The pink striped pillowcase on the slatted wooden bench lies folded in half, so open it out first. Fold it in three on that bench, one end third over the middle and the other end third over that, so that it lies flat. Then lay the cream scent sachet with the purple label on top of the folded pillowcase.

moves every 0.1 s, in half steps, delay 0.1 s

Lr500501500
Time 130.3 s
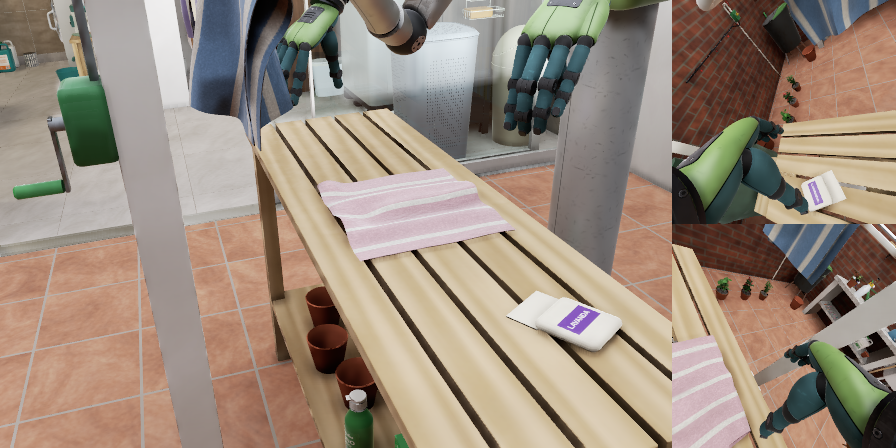C527 R488569513499600500433499425096t515488623i521606624m504606625r487607622l472604602e535563598 L555553423500600499567501575096t515512623i521394624m504394625r487393622l472396602e651537434

R520508512495500503500t500506501i500494501m500494500r500494500l500496502 L503512523499506506500t500494501i500506501m500506500r500506500l500504502
R550520533490500510500t500511501i500489501m500488500r500488500l500491504 L510532559495518513500t500489501i500511501m500512500r500512500l500509504
R570528546485502513500t500511501i500488501m500488500r500488500 L517544583492524519500t500489501i500512501m500512500r500512500
R572530548485502513500t500512500i500488500m500488500r500488500 L518546588493526521500t500488500i500512500m500512500r500512500
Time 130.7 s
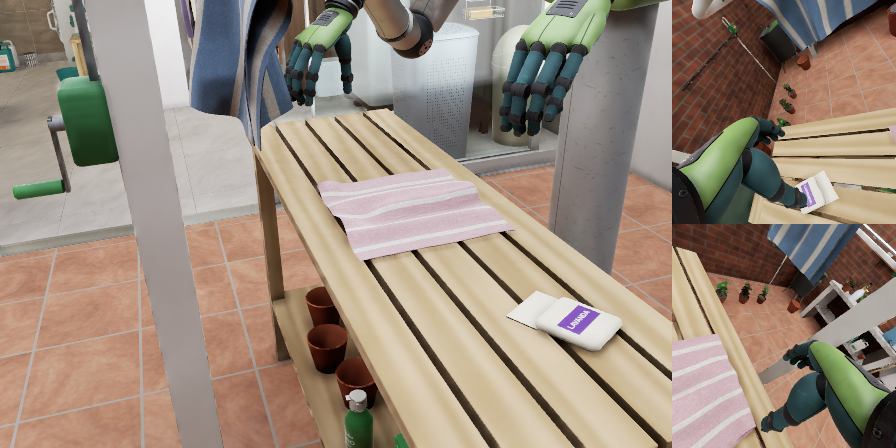C527 R497572519493600493433490426083t515498624i521595626m504596625r488596622l472597606e544568608 L556559434491600496574509567083t515502624i521405626m504404625r487404622l472403606e659541436

R570532546485502513500t500512500i500489500m500488500r500488500l501495503 L516548587493526521500t500488500i500511500m500512500r500512500l501505503
R570530546485502513500t500512500i500489500m500488500r500488500l501491503 L515546585494526519500t500488500i500511500m500512500r500512500l501510503
R570530546485502513500t500513500i500489500m500488500r500488500l501486503 L515546583494526519500t500488500i500511500m500512500r500512500l501514503
R568530543485500513500t500511500i500488500m500488500r500488500l500484501 L515546583493526521500t500489500i500512500m500512500r500512500l500516501
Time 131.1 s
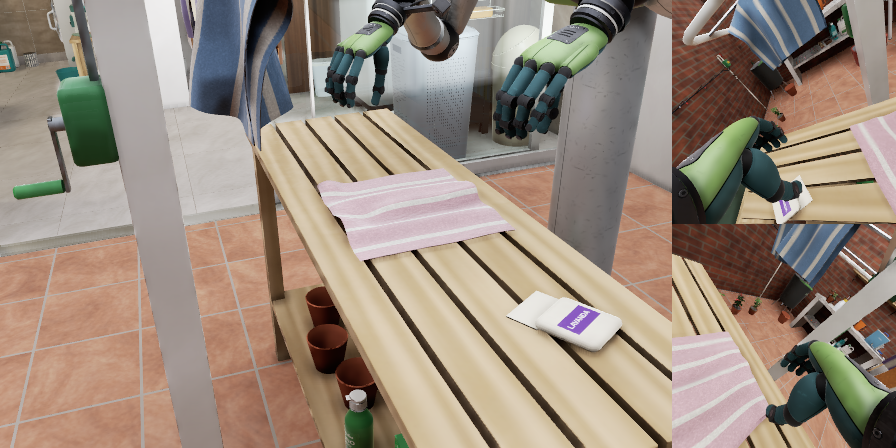C527 R512579528482597482434475429055t515512624i521581626m504582625r488582622l473587609e563573627 L559569452475597495583524550055t515488624i521419626m504418625r488418622l473414609e673546442

R568530543485500513500t500510500i500489500m500488500r500489500l500488500 L515546583493526521500t500490500i500511500m500512500r500511500l500512500
R566530545487502514500t500508500i500494500m500495500r500495500l500491500 L513546581494526519500t500492500i500506500m500505500r500505500l500509500e549514531
R566530545485502513500t500502500i500496500m500496500r500496500 L514546579494526519500t500498500i500504500m500504500r500504500
R568530543485502513500t500503500 L514546579493526521500t500497500
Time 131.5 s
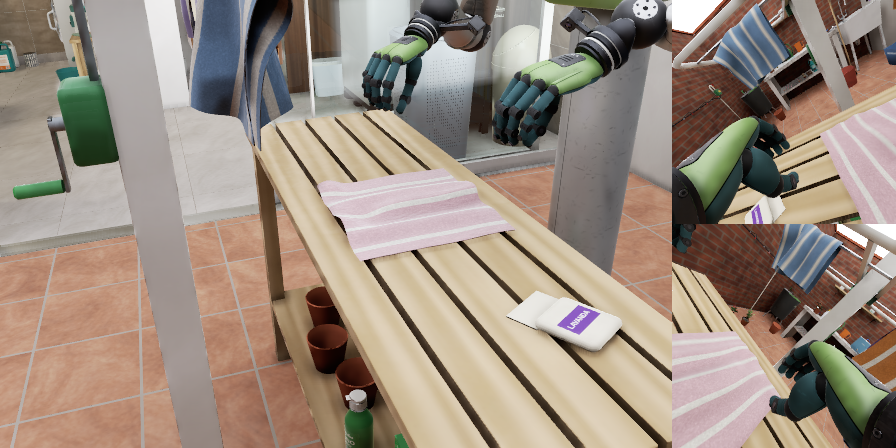C527 R526585537472592471437460433034t515522624i521571626m504572625r488572622l473573609e586570644 L562579470460592497586539532035t515478624i521429626m504428625r488428622l473427609e683550449

R568530543485502513500t500502499i500496499m500497499 L515546581493526521500t500498499i500503499
R568530543485502513500t501510498i500494499m500496499 L515546581493526521500t501489498i500506499m500504499
R568530543485502513500t500501500i500501500m499500500 L513546581494526519500t500498500i500501500m500501500
R568530545485502513500m500501501 L513548581494526519500t500501501i500498501m500499500
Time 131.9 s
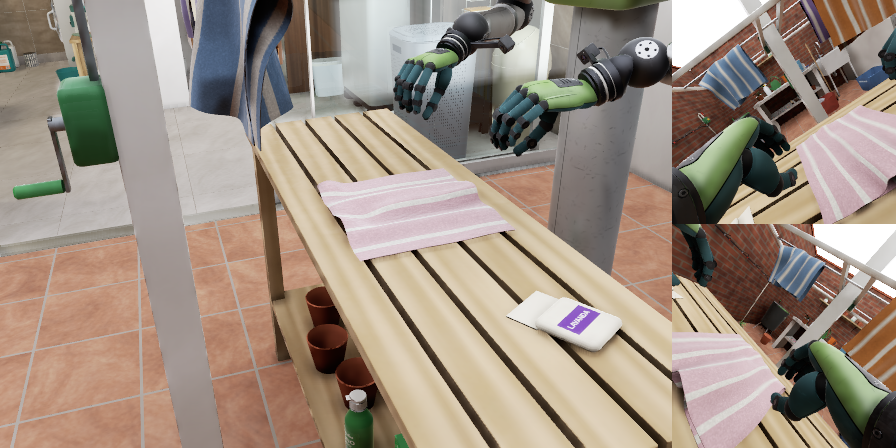C527 R541591547463585462441447439024t516528623i521566625m504568625r488570622l473572609e616560653 L565588489446584502584553512024t516472623i521434625m504432625r488430622l473428609e692556461

R568530545485502513500 L513548581493526521500
R570532544485500513500i500501500 L515548581493526521500i500498500m500499500
R572532544484500515500 L515550583494526519500
R572530546484502515500e597438449 L515550585494526519500
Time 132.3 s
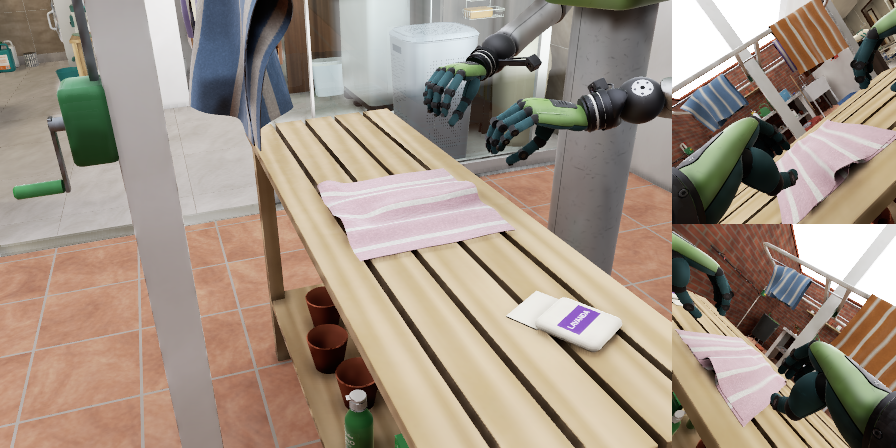C527 R556597556454576453447435446031t515524624i521570625m504570626r488570622l473572609e646544646 L568599507435575510575566493031t515476625i521430625m504430625r488430622l473428609e698564480

R552522534487502512500e553460471 L511536564497520516500
R521508515 L506516530
hold
hold
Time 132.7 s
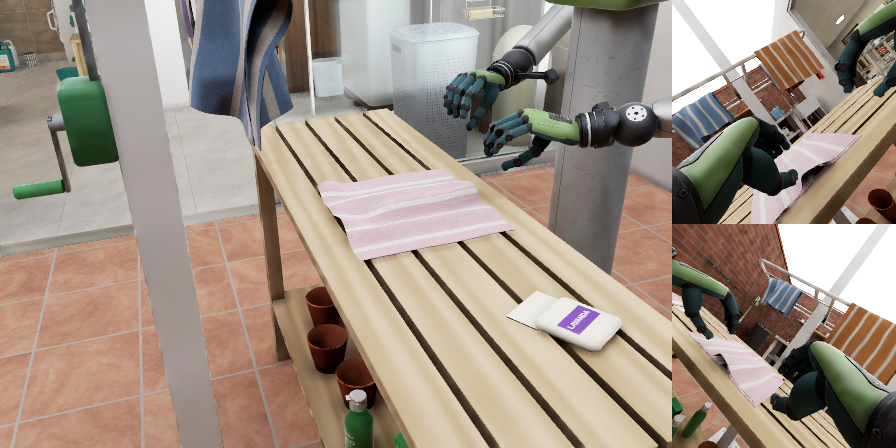C527 R563600561450571450450429450031t515524624i521570625m504570626r488570622l473572609e653539642 L569603516431571514569571486031t515476625i521430625m504430625r488430622l473428609e700566491

hold
hold
hold
R498500498 L498500498
hold
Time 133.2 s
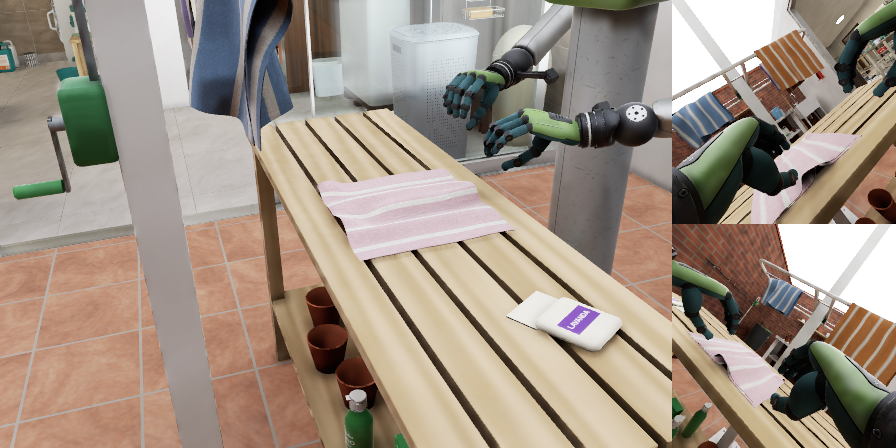C527 R563600560450571450450429450031t515524624i521570625m504570626r488570622l473572609e653539642 L569603516431571515569571486031t515476625i521430625m504430625r488430622l473428609e700566490

hold
L498500502500498502500
L489512502499494512500
L483528504502488521500
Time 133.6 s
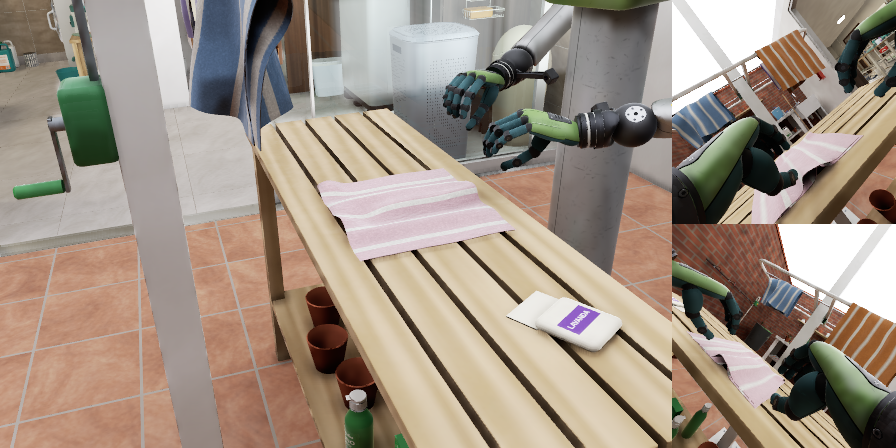C527 R563600560450571450450429450031t515524624i521570625m504570626r488570622l473572609e653539642 L568604516428568513567573487031t515476625i521430625m504430625r488430622l473428609e700568497

L480534506503482525500
L480534506502482527500
L480536506502482527500
L480534506501484525500
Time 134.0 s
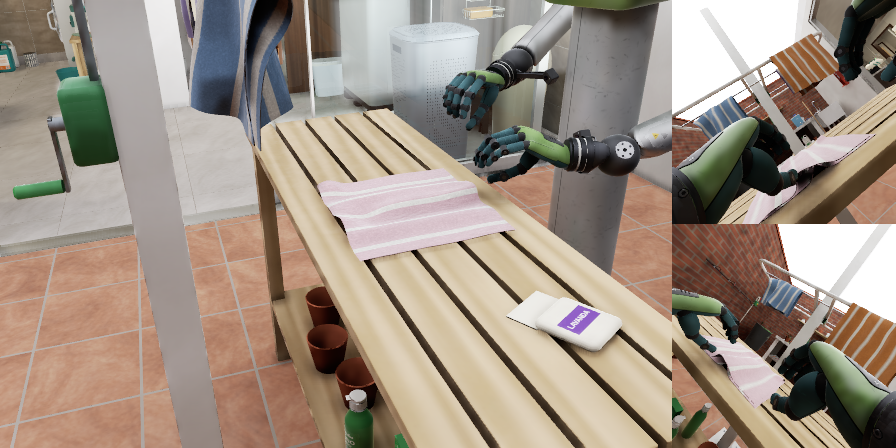C527 R563600560450571450450429450031t515524624i521570625m504570626r488570622l473572609e653539642 L563610517415552505552585497031t515476625i521430625m504430625r488430622l473428609e690572529

L483532504500488518500e450510542
L489530502500492510500e467510509
L496526499e483508494
L500522502e492506490
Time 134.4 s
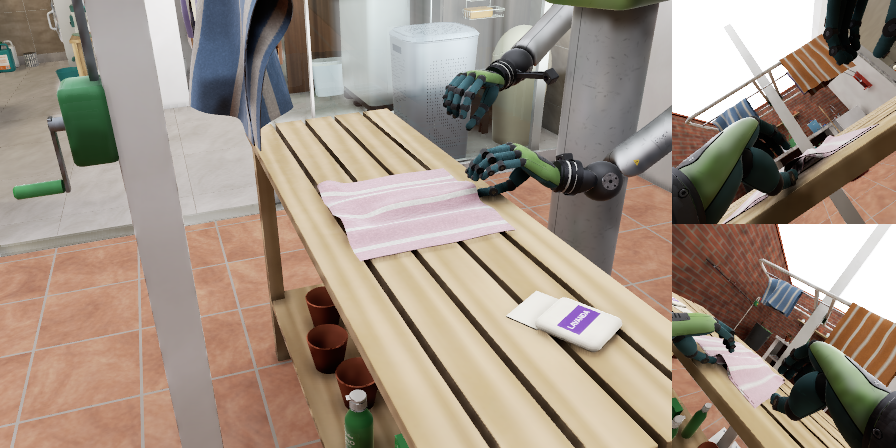C527 R563600560450571450450429450031t515524624i521570625m504570626r488570622l473572609e653539642 L560616517410543499543590500027t515473624i521430625m504430625r488430622l473428609e682574534

L500516500t500504500
L498512500t500508501
Lt500512501
L498510500t500514502
L498508500t500516502
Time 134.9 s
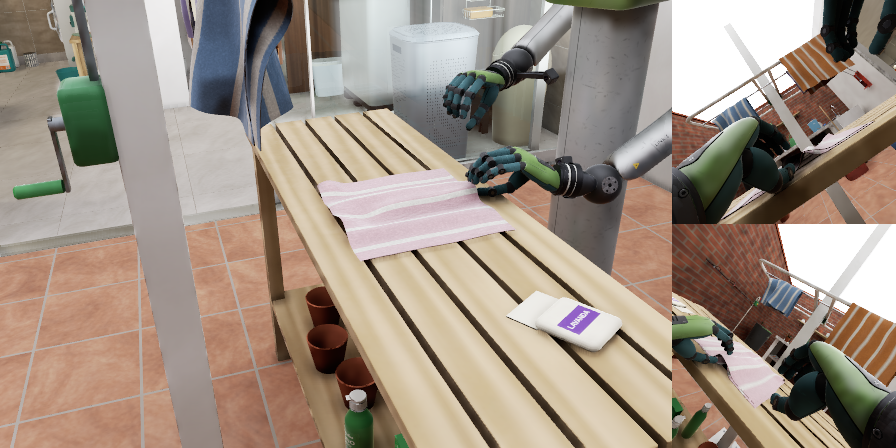C527 R563600560450571450450429450031t515524624i521570625m504570626r488570622l473572609e653539642 L560617517410544499544590500022t515468623i521430625m504430625r488430622l473428609e682574533

L498498502t500517502e504502489
L495486503t500518502e510502482
L486484499t501516501e501504484
L477486495
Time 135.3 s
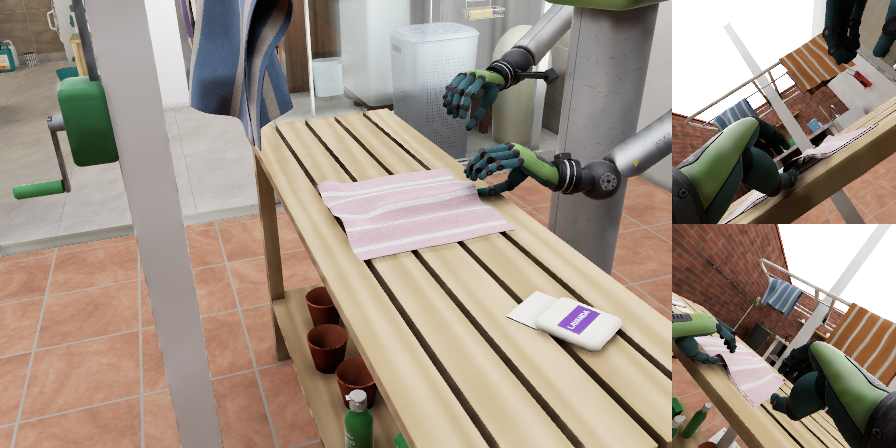C527 R563600560450571450450429450031t515524624i521570625m504570626r488570622l473572609e653539642 L559614517410544499544590500035t515480625i521430625m504430625r488430622l473428609e683574530

L465490490
L463494484502498500500t500503500
L478496467502494500500t499500500
L500496453500490500500t499497500
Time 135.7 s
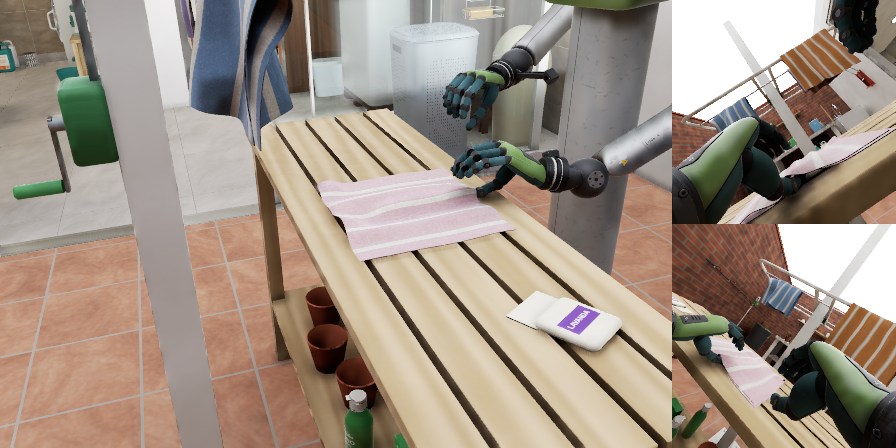C527 R563600560450571450450429450031t515524624i521570625m504570626r488570622l473572609e653539642 L552613513410544497544590502041t516486625i521430625m504430625r488430622l473428609e679576529

L510494445500488500500t499492500
L512496443500486500500t500492500
L512498445500488500500t500493500
L514498446500490500500
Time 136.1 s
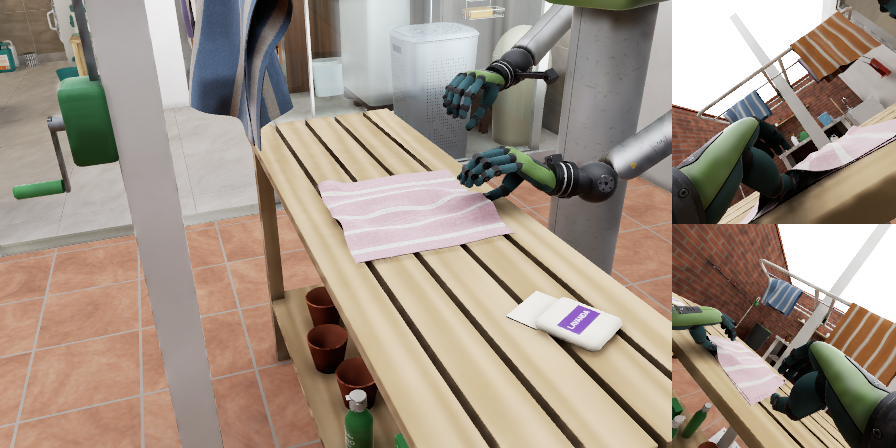C527 R563600560450571450450429450031t515524624i521570625m504570626r488570622l473572609e653539642 L554612501411544489544590506033t515478625i521430625m504430625r488430622l473428609e679576528

L514498444
L516500444498494500500
L514500444500494500500
L513500450500494500500
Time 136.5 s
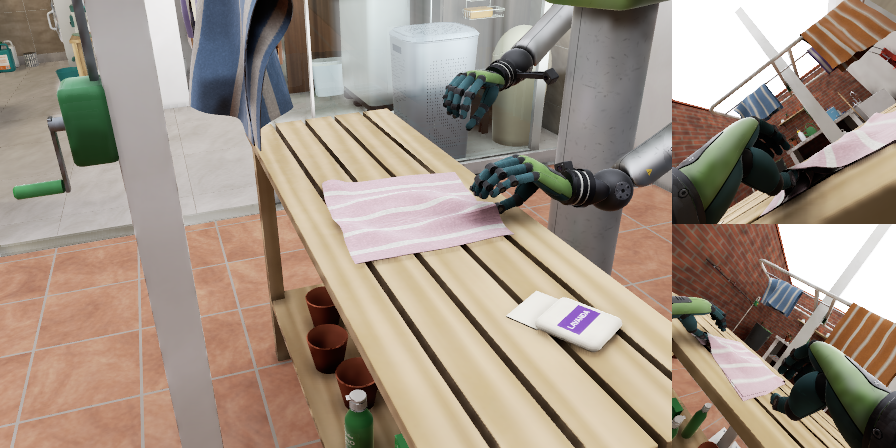C527 R563600560450571450450429450031t515524624i521570625m504570626r488570622l473572609e653539642 L557612488411544485543590508031t515477625i521430625m504430625r488430622l473428609e681576523

L509502467
hold
hold
hold
hold
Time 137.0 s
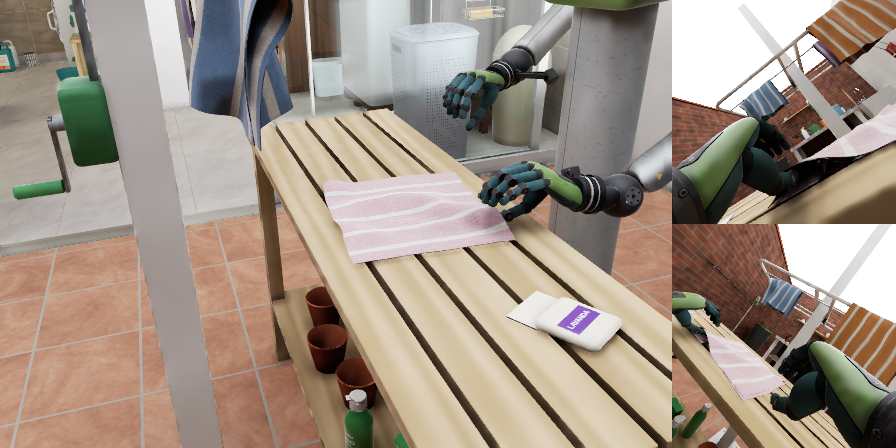C527 R563600560450571450450429450031t515524624i521570625m504570626r488570622l473572609e653539642 L559612484412544484543590508031t515477625i521430625m504430625r488430622l473428609e681577521

hold
L502500502
hold
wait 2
L494502499500506502500t500494500i500505500m500505500r500505500l500505500
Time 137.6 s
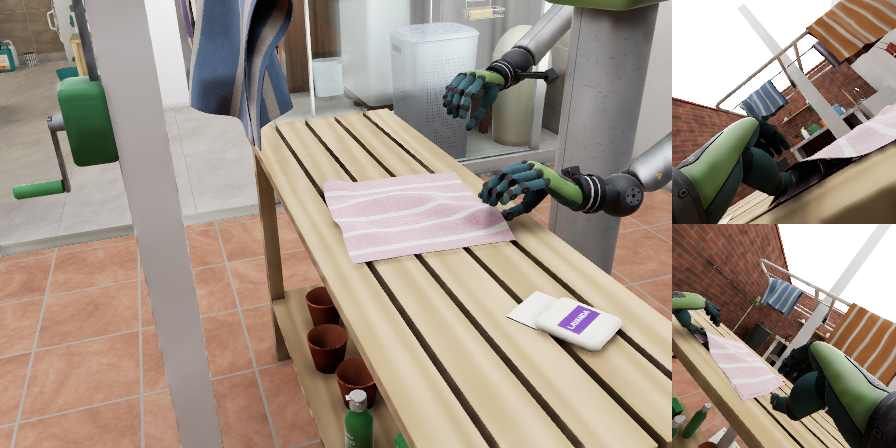C527 R563600560450571450450429450031t515524624i521570625m504570626r488570622l473572609e653539642 L559612485412544484543590508031t515477625i521430625m504430625r488430622l473428609e681577521

L491504496500512502500
Re486502519 Lt500494499i500505500m500505500r500505500
Re472504535 Lt500494499i500505500m500505500r500505500l500505500
Re467504540 L500500502i500505500m500505500r500505500l500505500
